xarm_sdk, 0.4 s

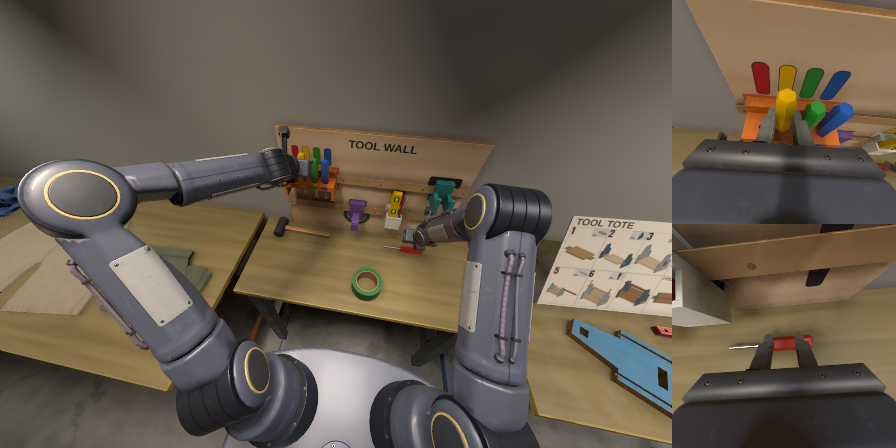R 624 -197 835, 50 0 -86, -1 -100 0, 30. L 645 230 1115, 82 -1 -57, 0 -100 1, 22. Base. Camera 50 14 1548, 64 11 -76, 17 -99 0
right.set_servo_cartesian([624.3, -197.3, 834.8, -179.8, -30.3, -0.7])
right.set_gripper_position(234)
left.set_servo_cartesian([645.2, 230.5, 1114.9, 179.0, -55.5, 0.5])
left.set_gripper_position(170)
base.move(0.0, 0.0, 0.0)

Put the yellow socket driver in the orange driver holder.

right.set_servo_cartesian([624.2, -197.3, 834.9, -179.8, -30.3, -0.7])
left.set_servo_cartesian([645.9, 230.6, 1099.7, 179.1, -55.5, 0.5])
left.set_gripper_position(0)
base.move(-0.2, -0.1, 0.0)
